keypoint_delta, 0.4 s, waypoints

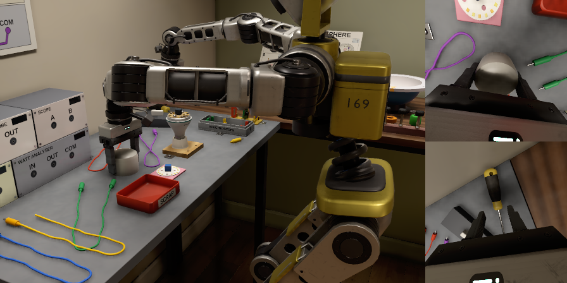R -181 406 1576, -18 97 14, 64 1 76, 48. L -245 475 1066, 0 100 0, -56 0 -83, 75. Base. Camera 496, 0 36 93, 100 1 0

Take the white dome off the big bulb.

R500500500 L501503499487501482513500520 B500500500
